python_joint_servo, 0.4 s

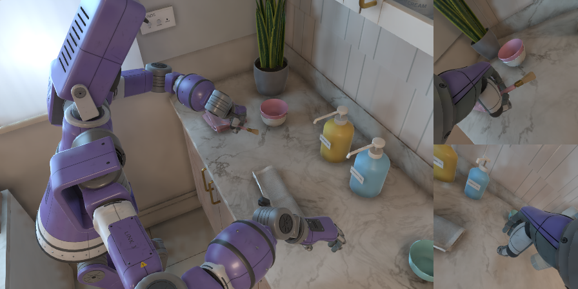R joints 107 88 -102 114 -130 45 -128, 479 -409 143, 14 -2 -99, 98 -14 15, 36, tips 15 21 124, 21 72 125, 4 72 125, -13 73 121. L joints 81 34 -76 106 32 -105 103, 508 139 78, 0 0 -100, -77 -64 0, 0, tips 17 -35 106, 19 -56 108, 7 -45 63, -10 -43 56. Torso joints 492. Camera 132 -775 983, 21 68 -70, 92 -38 -9
right.servo_j([1.875, 1.535, -1.774, 1.983, -2.262, 0.782, -2.238])
right.gripper.move(0.036)
right.move_thumb(0.015, 0.021, 0.124)
right.move_index(0.021, 0.072, 0.125)
right.move_middle(0.004, 0.072, 0.125)
right.move_ring(-0.013, 0.073, 0.121)
left.servo_j([1.408, 0.585, -1.334, 1.846, 0.558, -1.825, 1.790])
left.gripper.move(0.000)
left.move_thumb(0.017, -0.035, 0.106)
left.move_index(0.019, -0.056, 0.108)
left.move_middle(0.007, -0.045, 0.063)
left.move_ring(-0.010, -0.043, 0.056)
torso.move(0.492)

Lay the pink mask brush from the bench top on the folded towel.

right.servo_j([1.876, 1.535, -1.773, 1.983, -2.261, 0.782, -2.239])
right.move_thumb(0.015, 0.020, 0.124)
right.move_index(0.021, 0.073, 0.126)
left.servo_j([1.436, 0.404, -1.399, 1.781, 0.527, -1.759, 1.701])
left.move_thumb(0.018, -0.039, 0.105)
left.move_index(0.019, -0.053, 0.106)
left.move_ring(-0.010, -0.042, 0.056)
